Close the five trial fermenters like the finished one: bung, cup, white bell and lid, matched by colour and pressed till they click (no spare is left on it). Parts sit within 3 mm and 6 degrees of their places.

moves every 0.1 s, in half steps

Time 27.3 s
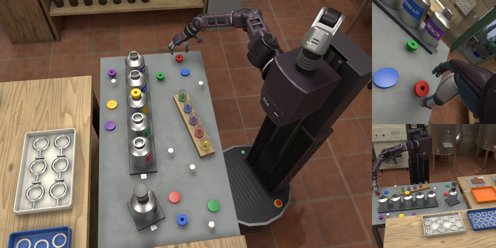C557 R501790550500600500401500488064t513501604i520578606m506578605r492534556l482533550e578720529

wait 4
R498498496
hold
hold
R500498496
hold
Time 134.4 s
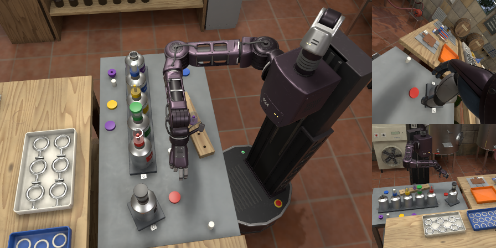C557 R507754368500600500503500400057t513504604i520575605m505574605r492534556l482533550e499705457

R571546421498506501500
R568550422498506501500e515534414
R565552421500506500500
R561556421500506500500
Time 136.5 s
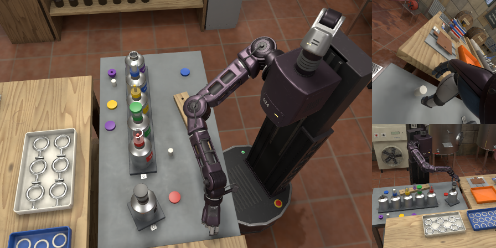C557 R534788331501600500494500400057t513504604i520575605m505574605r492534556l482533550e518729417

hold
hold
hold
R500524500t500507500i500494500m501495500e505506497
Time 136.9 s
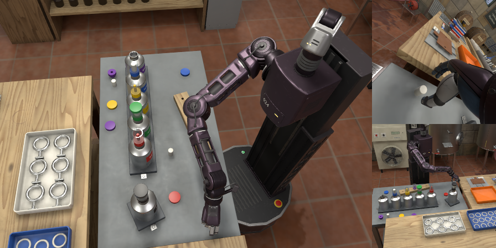C557 R534788331501600500494500400057t513505604i520574605m505574605r492534556l482533550e517729417

R501548502499500503500e514518496
R503552501i500494500m500495500
R502538499t500505500i500494500m500495500
R502522499t500504500m500495500
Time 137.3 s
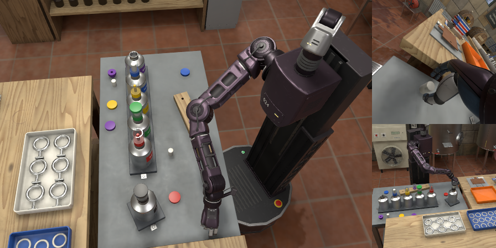C557 R534798331499600500494500400042t513512604i520566605m505567605r492534556l482533550e520733416

Rt500504500i500495500m500495500
R503500501t500504500i500495500m500495500
Rm500496500
Rt500503500i500496500m500496500
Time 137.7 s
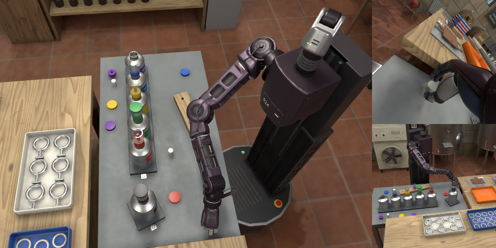C557 R534798331499600500494500400032t513516604i520561605m505561605r492534556l482533550e521733416

Rt500503500i500496500m500496500
Rt500503500i500496500m500496500
Rt500503500i500496500m500496500
Rt500503500i500496500m500496500
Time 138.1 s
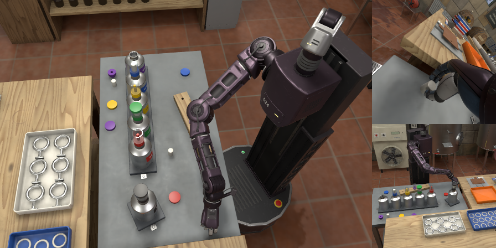C557 R534798331499600500494500400025t513519604i520556605m505557605r492534556l482533550e521733416

Rt500503500i500496500m500496500
Rt500503500i500496500m500496500
Rt500498500i500496500m500496500
Ri500496500m500495500
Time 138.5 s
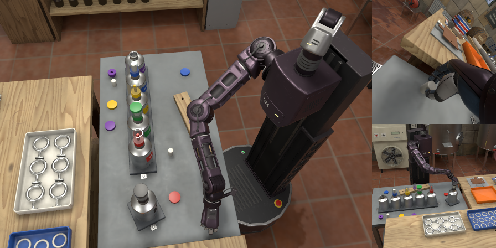C557 R534798331499600500494500400019t513520604i520551605m505552605r492534556l482533550e521733416

Ri500495500m500501500
Ri500495500
R499488503
R494466507t500506499i499499499m500496499r500500499
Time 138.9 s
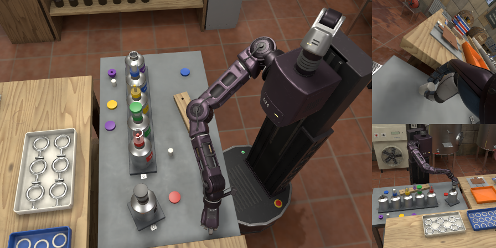C557 R534797331500600500494500400020t513518604i520548606m505554605r492534556l482533550e520733417

R482440519t500508499r500500497l500500498
R466422536
R452416549i499497499m500497499l500500498
R445420556t501506499i499495499m500496499r500500498l500500498
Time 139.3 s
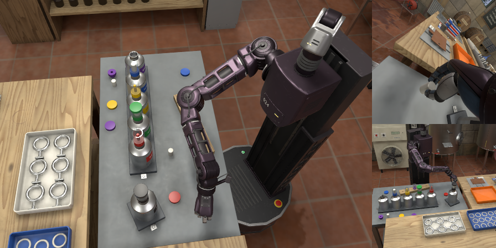C557 R526781339499600499494499400017t513520604i520549605m506551605r492534553l482533548e511725424

R443424557t501508499r500500498e452440562
R440426561t501509498i499495498m499495498r500500498l501501498
R440430561t501511498i499495498r500500498l501501498
R437432564502500499500t501512497i499494498m499495498r500500498
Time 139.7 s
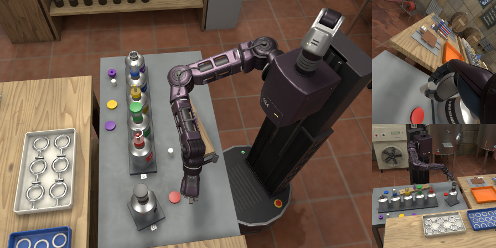C557 R513766351499600499494499400016t513520604i519549605m505550605r492534550l483534545e503714438

R437436564m500495498r500500498l500500498
R435438565t500511497r500501498
R435440565l500501499
R434442566t500509498i499495498m500496498
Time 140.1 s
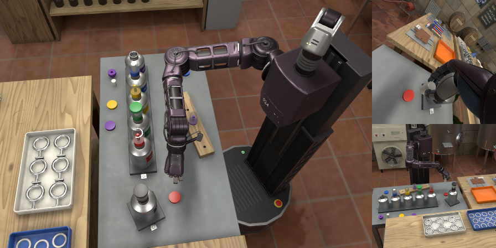C557 R499754365500600499494499400016t513521604i520549605m505550605r492535548l482534544e499705453

R433444569t500507499i500496499m500497499r499501499l500501499
R433446569e502470561
R431448570e505472557
R429452570e506476552
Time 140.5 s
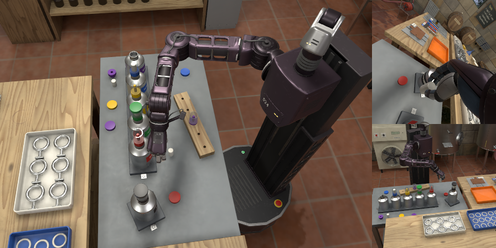C557 R484743379500600499494499400016t513520604i520549606m505550605r491535547l482535543e499699466

R429456570
R428460573
R432466571
R437472564
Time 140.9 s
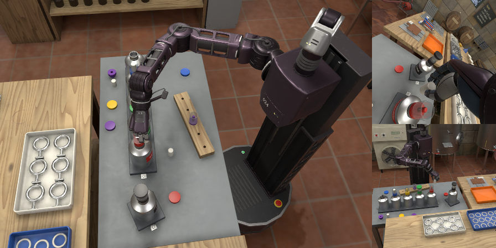C557 R469735394500600499494499400016t513520604i520549606m505550605r491535547l482535543e501697475

R450482550
R464494537
R481500520
hold
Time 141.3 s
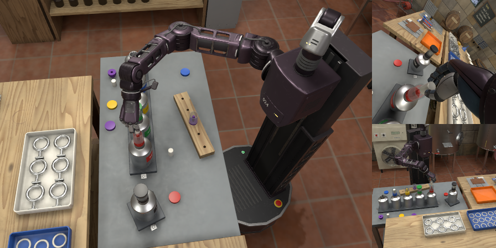C557 R462734401500600500494500400016t513520604i520549606m505550605r491535547l482535543e501697477

hold
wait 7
R504498498
hold
hold
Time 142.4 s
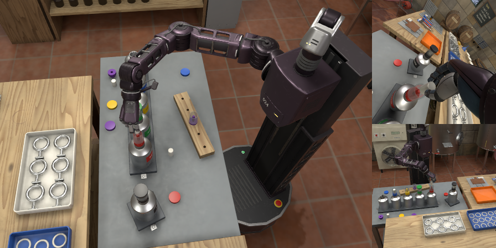C557 R462734401500600500494500400016t513520604i520549606m505550605r491535547l482535543e501697477

R504508498
R505520496
R503532497
R503538497e499512498
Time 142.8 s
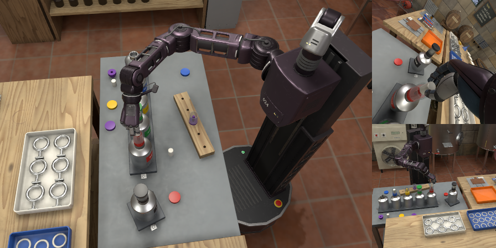C557 R462739400500600500494500400016t513520604i520549606m505550605r491535547l482535543e501699476

R502534499e500510500
R504526500e501510502
R504516500e501508502
hold
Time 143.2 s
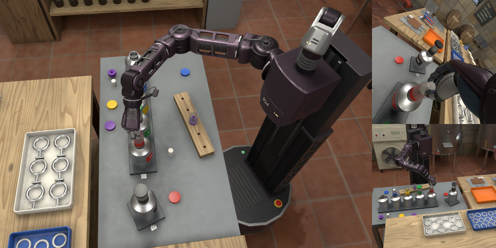C557 R463744400500600500494500400016t513520604i520548606m505550605r491535547l482535543e501701477

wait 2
R502498499t501504499i499498499m500498499
R502496499t501500500i500500501m500499500
Rt500498500i500502500m500502500
Rt500496500i500504500m500505500
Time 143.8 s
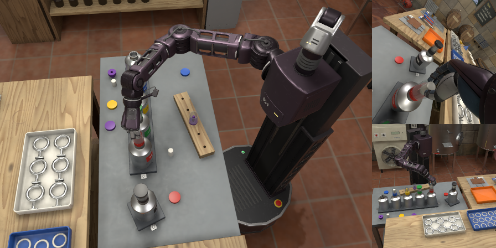C557 R462744400500600500494500400019t513519605i520550606m505551605r491535547l482535543e501701477

Rt499490500i500515499m500513500r500500501l500499501
Rt499492500i500515500m500513500r500500503l501498502
Rt500498500m500509500r500499503l500499504
Rr500499506l500499503
